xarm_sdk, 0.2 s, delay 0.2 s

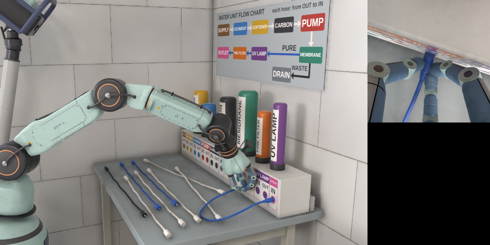R 675 -240 56, 49 10 -87, -14 -97 -19, 6, tips 0 -15 144, 3 7 144, -7 8 142. Base. Camera 4 -1270 523, 39 90 -20, 92 -39 0
arm.set_servo_cartesian([675.3, -240.2, 55.5, -167.6, -27.5, -14.1])
arm.set_gripper_position(36)
arm.move_thumb(0.0, -15.0, 144.2)
arm.move_index(2.9, 7.3, 143.7)
arm.move_middle(-6.7, 7.8, 141.8)
base.move(0.0, 0.0, 0.0)

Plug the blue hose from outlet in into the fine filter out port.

arm.set_servo_cartesian([673.9, -239.5, 56.5, -167.6, -28.1, -14.5])
arm.set_gripper_position(57)
arm.move_thumb(0.0, -18.4, 144.4)
arm.move_index(6.0, 9.4, 144.2)
arm.move_middle(-9.2, 8.7, 142.9)
base.move(0.6, 0.0, 0.0)
